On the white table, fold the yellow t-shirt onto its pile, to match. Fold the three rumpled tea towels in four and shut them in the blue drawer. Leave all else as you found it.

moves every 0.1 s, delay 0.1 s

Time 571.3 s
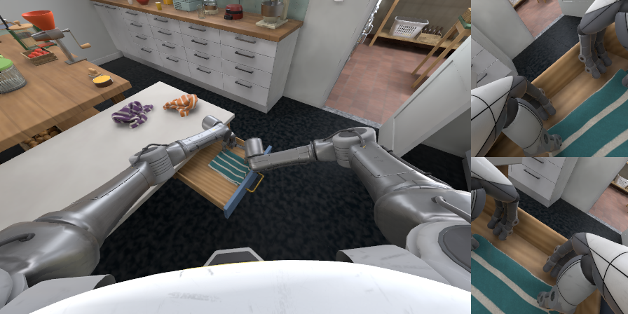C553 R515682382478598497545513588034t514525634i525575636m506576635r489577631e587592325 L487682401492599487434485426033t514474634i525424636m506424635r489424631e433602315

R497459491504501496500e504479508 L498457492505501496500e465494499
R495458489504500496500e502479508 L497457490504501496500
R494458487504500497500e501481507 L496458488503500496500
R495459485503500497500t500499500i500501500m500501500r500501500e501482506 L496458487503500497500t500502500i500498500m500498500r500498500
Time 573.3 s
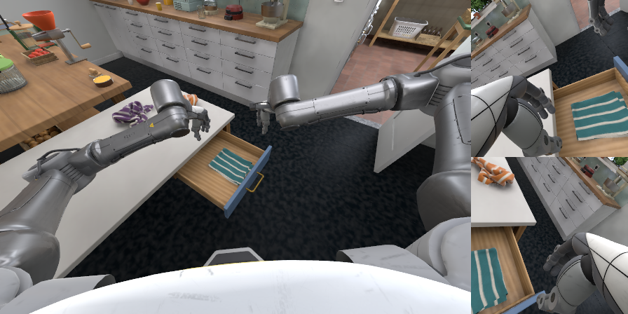C553 R527616375501600492492508599040t514523634i525578636m506579635r489580631e611543323 L463616365498600493473493404039t514477634i525421636m506421635r489421632e383592302

R500499499
hold
hold
hold
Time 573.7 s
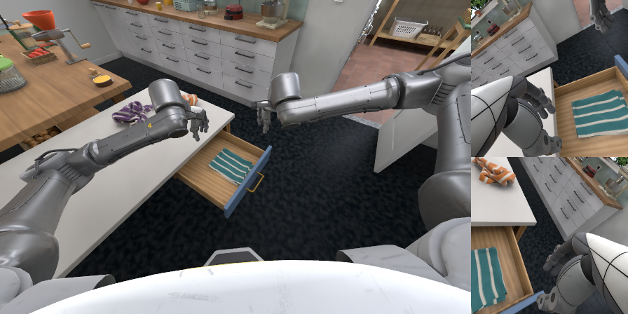C553 R527616375501600492492508599040t514523634i525578636m506579635r489580631e612543323 L463616365498600492474492404039t514477634i525421636m506421635r489421632e384592302

hold
L500500500
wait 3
B501499502
B504498509
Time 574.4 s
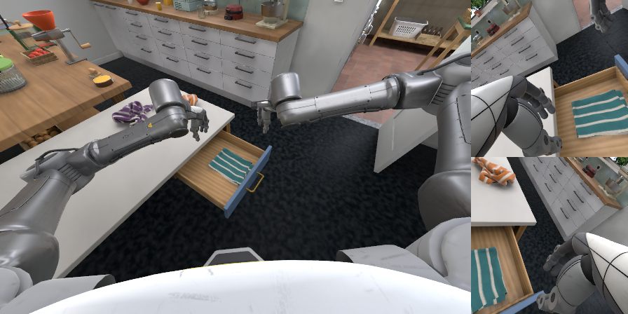C553 R527616375501600492492508599040t514523634i525578636m506579635r489580631e612543323 L463616365498600492474492404039t514477634i525421636m506421635r489421632e384592302

B509496520
B514494531
B519492541
B523490550
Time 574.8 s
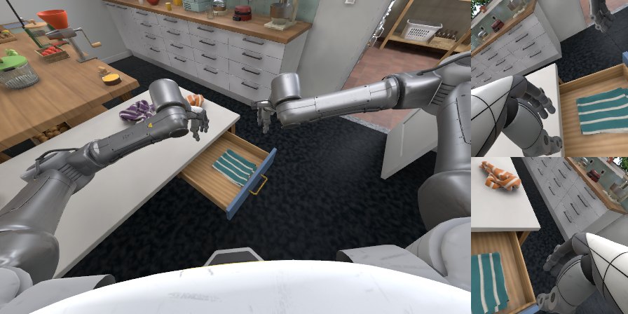C553 R527616376501600492492508599040t514523634i525578636m506579635r489580631e611543324 L463616365498600492474492404039t514477634i525421636m506421635r489421632e384592303

B527489558
B530488565
B533487571
B535486576
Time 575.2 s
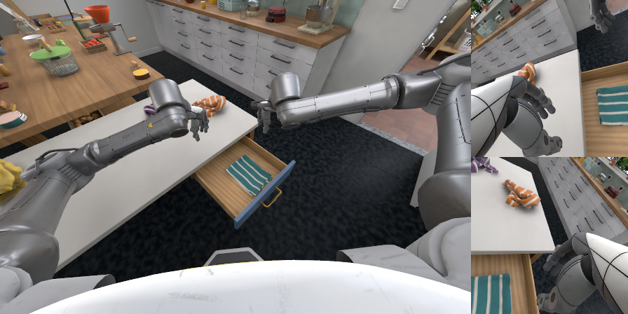C553 R527616375501600492492508599040t514523634i525578636m506579635r489580631e609543328 L463616365498600492474492404039t514477634i525421636m506421635r489421632e382592301

B536485579
B537485581
B537485581
B536486579
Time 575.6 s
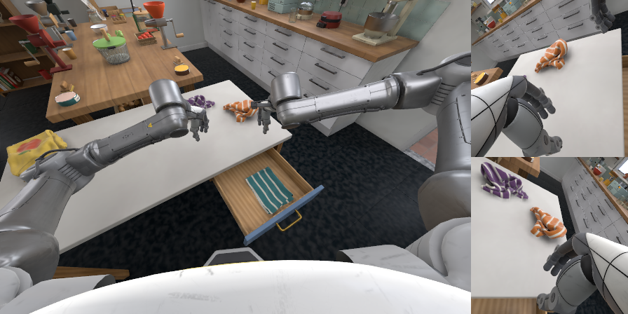C553 R527616375501600492492508599040t514523634i525578636m506579635r489580631e609543328 L463616365498600492474492404039t514477634i525421636m506421635r489421632e382592301

B535486576
B533487572
B530488566
B527489559
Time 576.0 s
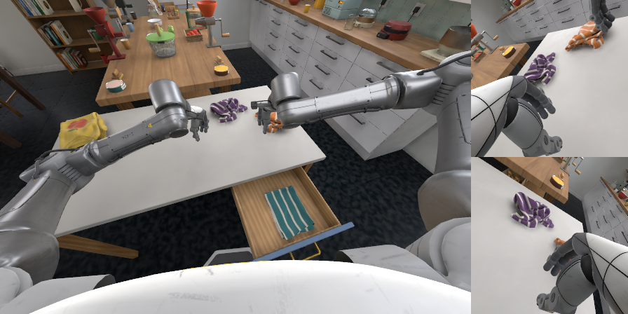C553 R527616375501600492492508599040t514523634i525578636m506579635r489580631e611543323 L463616365498600492474492404039t514477634i525421636m506421635r489421632e384592302

B523490551
B519492542
B515493532
B510495521
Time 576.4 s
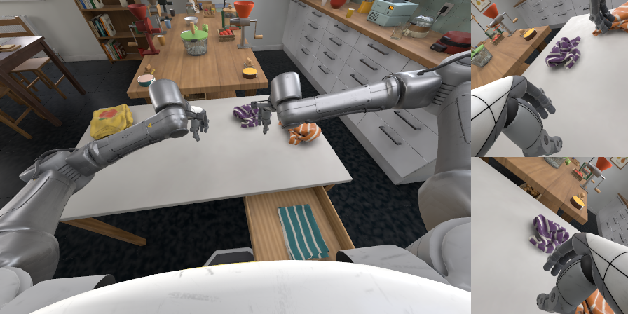C553 R527616375501600492492508599040t514523634i525578636m506579635r489580631e611543324 L463616364498600492474492404039t514477634i525421636m506421635r489421632e383592301

B504498510
hold
hold
hold
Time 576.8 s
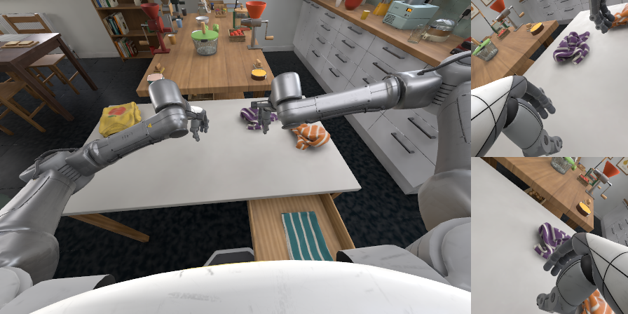C553 R527616375501600492492508599040t514523634i525578636m506579635r489580631e612543323 L463616364498600492474492404039t514477634i525421636m506421635r489421632e384592302

hold
R498501509 L497499500500499497500
R495502517501501500500t499497500i500504500m500504500r500503500 L493497498500498493500t499504500i500496500m500496500r500496500
R492504525t499495500i500505500m500505500r500505500 L488496497499497490500t499505500i500495500m500495500r500495500
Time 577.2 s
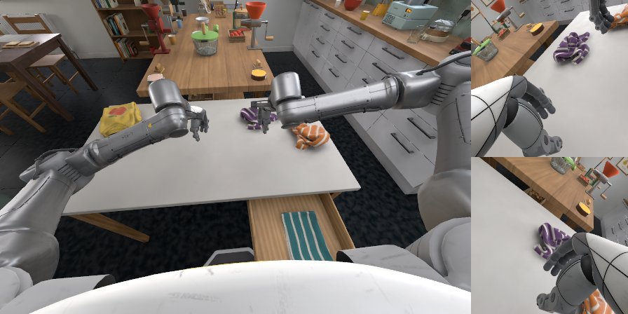C553 R527616378501600492492508599040t514523634i525578636m506579635r489580631e609544324 L462616365501600492475493404039t514477634i525421636m506421635r489421632e382593300

R491507531501502500500 L486496497499497488500
R491509533502502500500 L486496498499497486500
R491511532502502500500e479510513 L486497498499496486500
R492512529502502500500e479510513 L486496498499496486500
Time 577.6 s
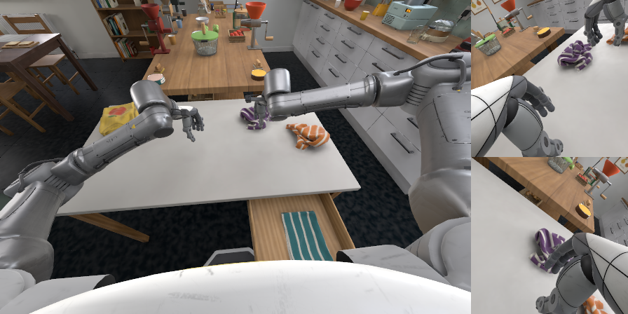C553 R524619389501600492494508600049t513518634i525583636m507583635r489584631e604547328 L458614364517598491477495403049t513482634i525417636m506416635r489416632e377596294

R493513527503502500500e479512511 L486496498499496487500
R494514526503502500500 L487496497499497487500
R494515524502502501500 L487497497499497486500
R494517522502502501500 L486497498499496486500
